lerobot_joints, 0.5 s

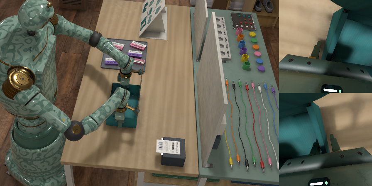R joints 63 21 -64 86 95 -119 95, 516 -106 30, 1 0 -100, 0 -100 0, 30. L joints 60 25 -60 88 95 -120 92, 518 140 29, 1 -1 -100, 0 -100 1, 30. Torso joints 289. Base. Camera 611 -1272 1476, 0 70 -72, 100 7 6
{"right_j1.pos": 63.1, "right_j2.pos": 20.8, "right_j3.pos": -64.0, "right_j4.pos": 85.6, "right_j5.pos": 95.4, "right_j6.pos": -119.0, "right_j7.pos": 94.9, "right_grip.pos": 27, "left_j1.pos": 60.1, "left_j2.pos": 24.8, "left_j3.pos": -59.5, "left_j4.pos": 88.0, "left_j5.pos": 95.1, "left_j6.pos": -120.3, "left_j7.pos": 91.6, "left_grip.pos": 27, "t1.pos": 288.7, "forward.pos": 0.0, "left.pos": 0.0, "turn_left.pos": 0.0}

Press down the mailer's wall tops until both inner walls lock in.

{"right_j1.pos": 67.1, "right_j2.pos": 20.2, "right_j3.pos": -65.4, "right_j4.pos": 85.9, "right_j5.pos": 100.6, "right_j6.pos": -123.3, "right_j7.pos": 99.7, "right_grip.pos": 31, "left_j1.pos": 64.6, "left_j2.pos": 24.5, "left_j3.pos": -61.4, "left_j4.pos": 88.5, "left_j5.pos": 100.6, "left_j6.pos": -125.3, "left_j7.pos": 96.4, "left_grip.pos": 32, "t1.pos": 288.7, "forward.pos": -0.2, "left.pos": 0.0, "turn_left.pos": 0.0}
